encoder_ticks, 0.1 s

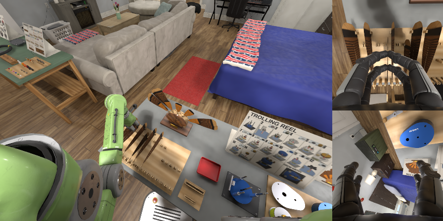R joints 80 -5 59 73 147 106 14, 180 -760 276, 11 -63 -77, 63 64 -44, 126, tips 18 -74 147, 18 74 147, -18 74 147, -18 -74 147. L joints 19 -38 93 47 46 -120 92, 453 298 131, 12 -6 -99, -35 -94 1, 0, tips 19 5 145, 18 -6 146, -18 -5 145, -18 6 145. Torso joints 819. Base. Head 12 52. Camera 105 14 803, 60 13 -79, 21 -98 0
2959,1995,2721,2877,3718,3250,2204,126,18,-74,147,18,74,147,-18,74,147,-18,-74,147,2260,1619,3103,2588,2574,684,3099,0,19,5,145,18,-6,146,-18,-5,145,-18,6,145,819,0,0,2048,2184,2639

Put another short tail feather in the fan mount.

2959,1995,2721,2876,3718,3250,2204,126,18,-74,147,18,74,147,-18,74,147,-18,-74,147,2223,1596,3149,2615,2650,609,3138,0,19,-26,122,18,38,108,-18,37,110,-18,-36,111,819,0,0,2048,2183,2639
